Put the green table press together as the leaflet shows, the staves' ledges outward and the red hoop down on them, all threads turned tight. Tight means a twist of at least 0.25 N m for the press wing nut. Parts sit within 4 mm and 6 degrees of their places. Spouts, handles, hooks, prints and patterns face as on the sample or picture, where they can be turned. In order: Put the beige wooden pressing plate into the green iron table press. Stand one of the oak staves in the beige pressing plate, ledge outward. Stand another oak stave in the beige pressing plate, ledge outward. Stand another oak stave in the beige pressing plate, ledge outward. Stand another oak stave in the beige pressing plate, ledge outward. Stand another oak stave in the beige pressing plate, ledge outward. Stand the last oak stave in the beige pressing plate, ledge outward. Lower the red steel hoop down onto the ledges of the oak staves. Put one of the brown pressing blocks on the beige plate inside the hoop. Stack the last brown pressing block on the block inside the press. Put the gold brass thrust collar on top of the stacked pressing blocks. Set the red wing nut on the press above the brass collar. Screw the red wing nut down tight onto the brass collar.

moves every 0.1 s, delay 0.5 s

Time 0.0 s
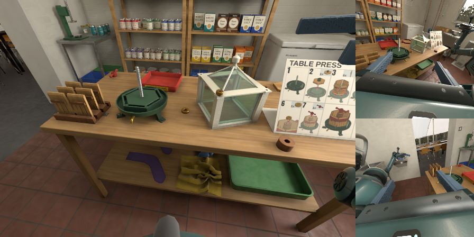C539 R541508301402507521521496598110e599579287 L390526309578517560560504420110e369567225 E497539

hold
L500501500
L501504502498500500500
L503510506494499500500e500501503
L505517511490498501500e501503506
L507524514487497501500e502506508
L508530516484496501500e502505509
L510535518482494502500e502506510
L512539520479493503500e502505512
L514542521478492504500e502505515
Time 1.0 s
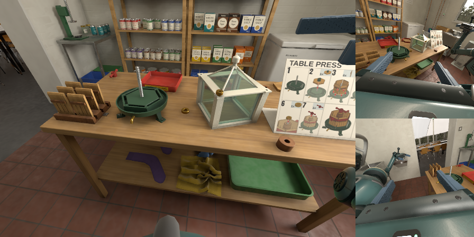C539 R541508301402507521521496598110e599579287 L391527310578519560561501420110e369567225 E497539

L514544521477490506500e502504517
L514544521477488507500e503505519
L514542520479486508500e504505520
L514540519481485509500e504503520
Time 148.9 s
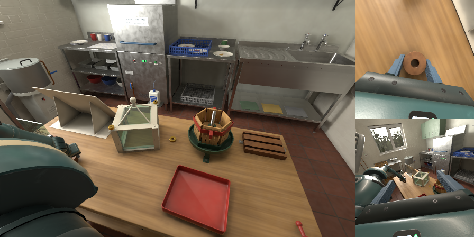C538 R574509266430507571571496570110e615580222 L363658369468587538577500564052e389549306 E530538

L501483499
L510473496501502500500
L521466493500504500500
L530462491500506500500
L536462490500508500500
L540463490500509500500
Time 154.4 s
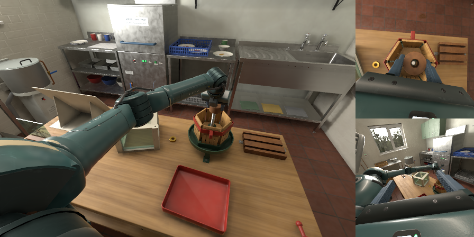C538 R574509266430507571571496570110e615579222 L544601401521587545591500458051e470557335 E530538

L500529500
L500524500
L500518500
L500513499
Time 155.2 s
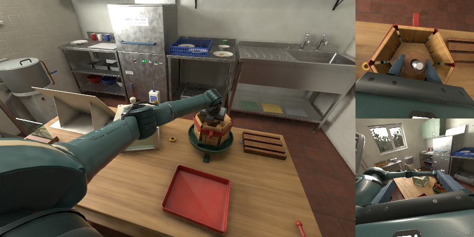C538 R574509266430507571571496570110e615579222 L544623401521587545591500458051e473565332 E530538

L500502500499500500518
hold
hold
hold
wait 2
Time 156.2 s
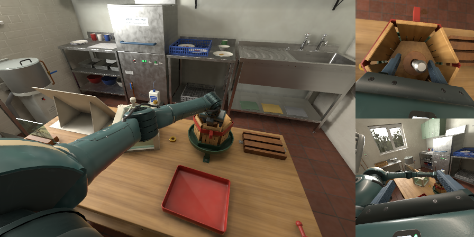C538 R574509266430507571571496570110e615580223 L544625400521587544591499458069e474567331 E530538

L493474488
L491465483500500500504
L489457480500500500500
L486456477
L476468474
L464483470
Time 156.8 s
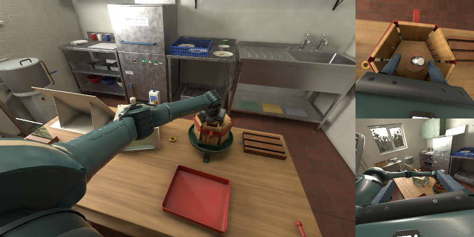C538 R574509266430507571571496570110e615579222 L543621398521587545591500458072e470566332 E530538

L457495467
L457498467
L460501468
L464501471
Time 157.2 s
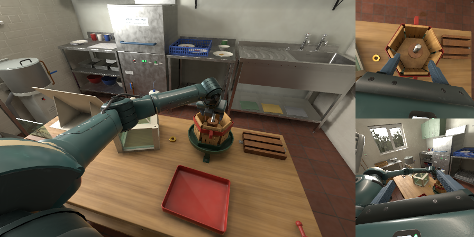C538 R574509266430507571571496570110e615580223 L538604390522586546591500458074e459562335 E530538

L472501478
L481501486
L491501493
hold
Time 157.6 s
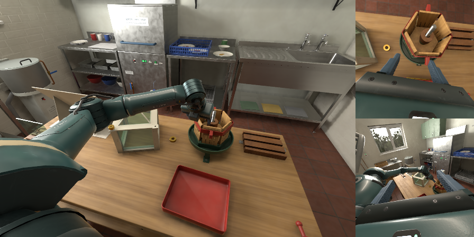C538 R574509266430507571571496570110e615580223 L521601376522586546591500458074e439562335 E530538

L500500500500500500500
hold
hold
B501498499
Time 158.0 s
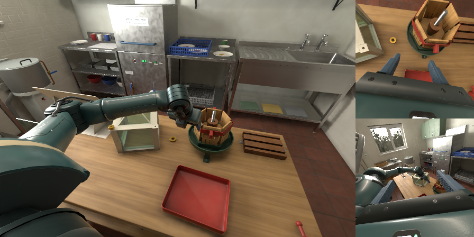C538 R574509266430507571571496570110e615580223 L510601368522587545591500458074e426561331 E530538

B502495496
B504490494
B505486491
B507482489
B508479486
B510476484
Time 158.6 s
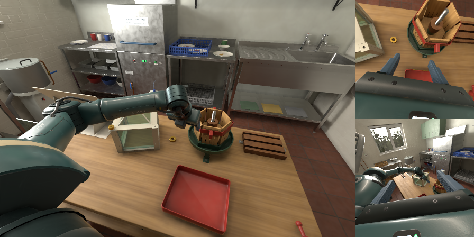C538 R574509266430507571571496570110e615579222 L510601368522587545591500458074e425561331 E530538

B511472482
B512469481
B513467479
B513465478
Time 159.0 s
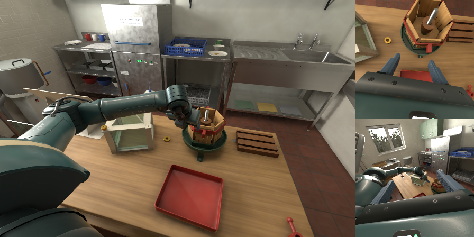C538 R574509266430507571571496570110e615579222 L510601368522587545591500458074e425561331 E530538

B514463476
B514461475
B515461475
B515460475
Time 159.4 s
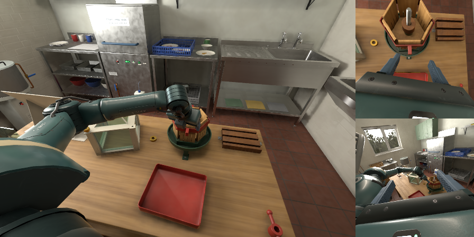C538 R574509266430507571571496570110e615579222 L510602368522587545591500458074e425561331 E530538

B515460474
B515460474
B515461475
B514462476
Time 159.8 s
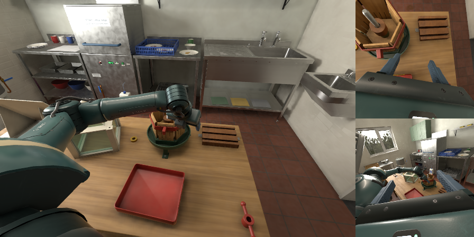C538 R574509266430507571571496570110e615579222 L510601368521587545591500458074e425561331 E530538

B514464477
B513465478
B512468479
B511470481
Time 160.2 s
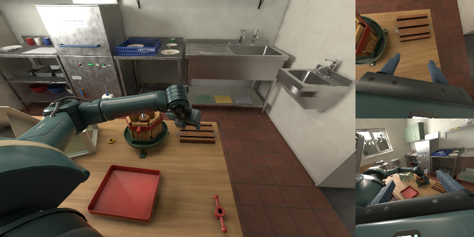C538 R574509266430507571571496570110e615579222 L510601368521587545591500458074e425561331 E530538

B511474483
B509477485
B508480487
B506484490
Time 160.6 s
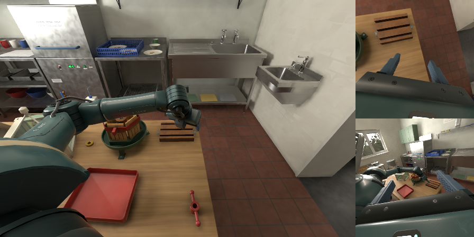C538 R574509266430507571571496570110e615579223 L510601368521587545591500458074e425561331 E530538

B505488492
B503492494
B502495497
L500500500
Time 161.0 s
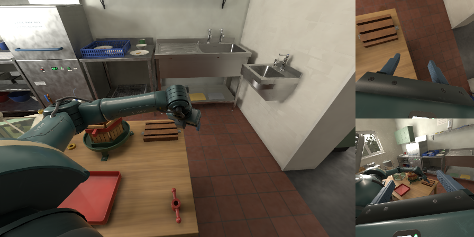C538 R574509266430507571571496570110e615579222 L510602368521587545591500458074e424561331 E530538

hold
hold
hold
hold
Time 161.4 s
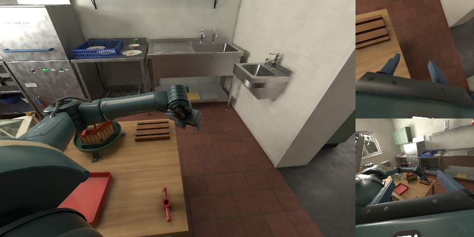C538 R574509266430507571571496570110e615579222 L510601368521587545591500458074e425561331 E530538

L497505494498498500500
L494512487496495500497
L490521477493492501500
L486529469491489501497
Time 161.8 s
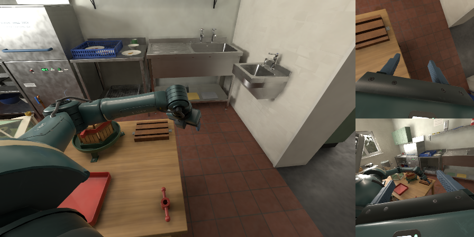C538 R574509266430507571571496570110e615579222 L510602368521587545591500458074e425561331 E530538

L483535462489487502500
L482537459488486502497
L481537458487485502500
L482537458488485501496
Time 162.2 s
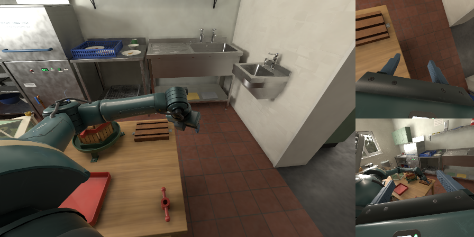C538 R574509266430507571571496570110e615579222 L509604365520588544592498461071e424562330 E530538

L482537458488485501500
L482537458487486501500
L482537458487486502500e491511489
L483536459488486502500e492510489
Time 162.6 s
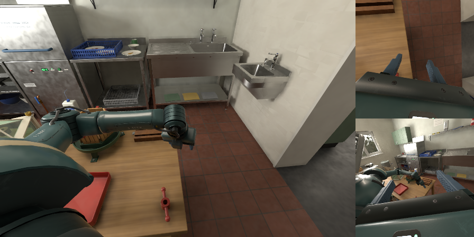C538 R574509266430507571571496570110e615579223 L502617350511594533597496478065e422567327 E530538

L486530465490488501500e493509490
L489523473492491501500
L494514483495494500500
L497508491497497500500
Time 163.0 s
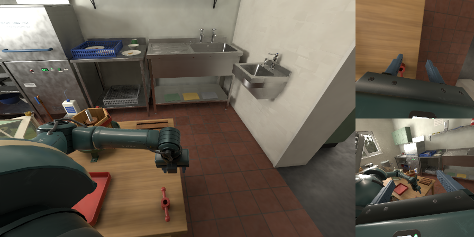C538 R574509266430507571571496570110e615579223 L495633333504598517600496500061e418573322 E530538

L498503496
L499501499499499500500
hold
L500500500
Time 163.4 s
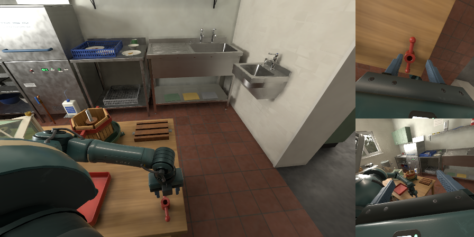C538 R574509266430507571571496570110e615580223 L488645318500600503598499518061e415577318 E530538

hold
hold
L499507499500501501500
L498513499500501501492
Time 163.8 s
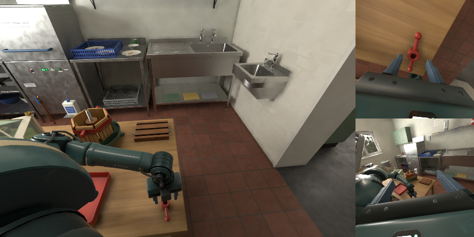C538 R574509266430507571571496570110e615579223 L487647315500600500598500522061e414578317 E530538

L498518498
L498520499501500500490
L499519499
L500515500
L500509500
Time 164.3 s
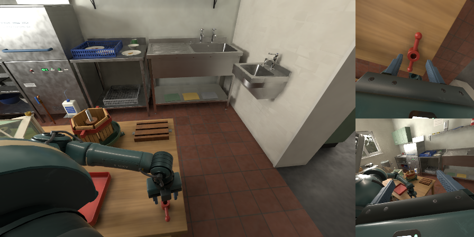C538 R574509266430507571571496570110e615580223 L487648315500600500598500522061e414578317 E530538

hold
hold
L500500500500500500476
hold
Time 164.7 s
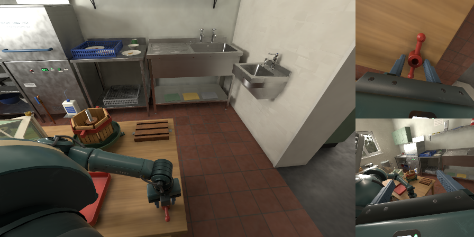C538 R574509266430507571571496570110e615579222 L486656315499600500598500521048e415581315 E530538

hold
hold
hold
hold
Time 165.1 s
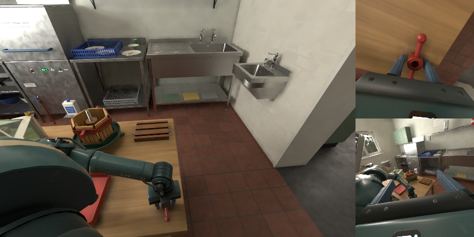C538 R574509266430507571571496570110e615579222 L486659314499600500598500521048e415582315 E530538

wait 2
L500494500
L500487500
L501475500
L500466500
L500462500
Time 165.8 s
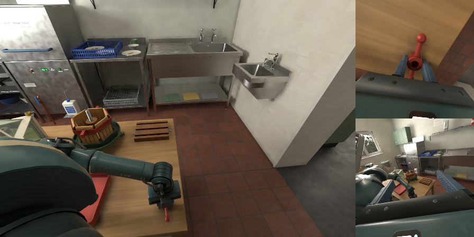C538 R574509266430507571571496570110e615579223 L486659315499600500598500521035e415582315 E530538

L500464500
L500472500
L500481500
L500491500
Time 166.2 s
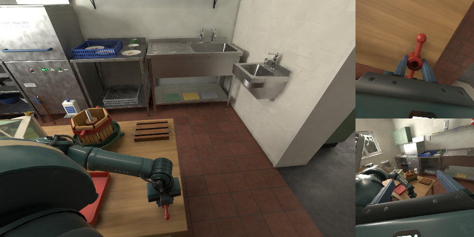C538 R574509266430507571571496570110e615579222 L486652314500600501598500521035e414580316 E530538

hold
hold
hold
hold
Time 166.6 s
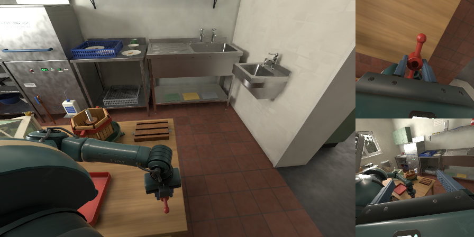C538 R574509266430507571571496570110e615579222 L486638314499600500598500521035e412576318 E530538

B500499501
B502497504
B505494509
B508490514
B510486518
B513483523
B516480527
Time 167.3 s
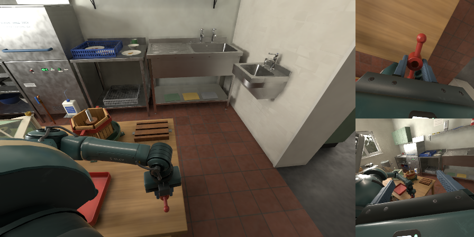C538 R574509266430507571571496570110e615579222 L486637314499600500598500521035e412575318 E530538

B518477531
B520474535
B522471539
B524469542
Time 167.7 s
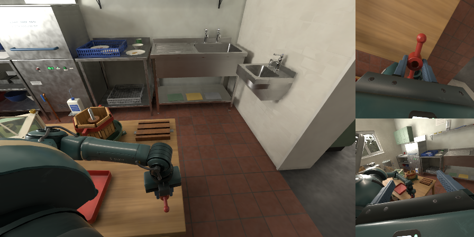C538 R574509266430507571571496570110e615579222 L487637314500600500598500521035e413575318 E530538

B525467545
B527466547
B528464549
B529463550
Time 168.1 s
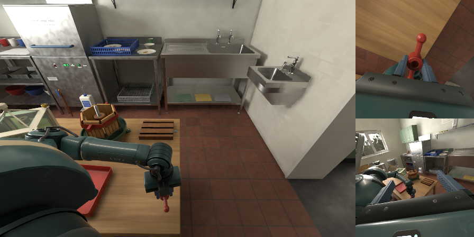C538 R574509266430507571571496570110e615579222 L486637314499600500598500521035e412575318 E530538

B530462552
B531462553
B532461554
B531461553
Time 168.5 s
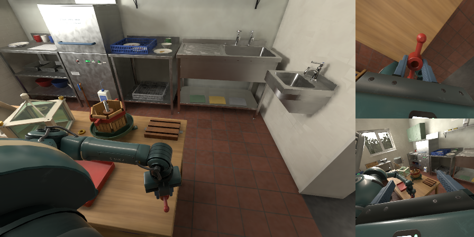C538 R574509266430507571571496570110e615579223 L486637314499600501598500521035e412575318 E530538

B530462553
B530463552
B530463551
B528464549
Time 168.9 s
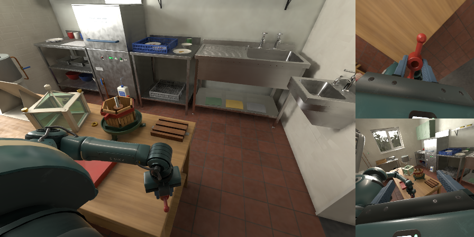C538 R574509266430507571571496570110e615579223 L486637314499600501598500521035e412575318 E530538

B526466547
B525468544
B524470541
B522472538
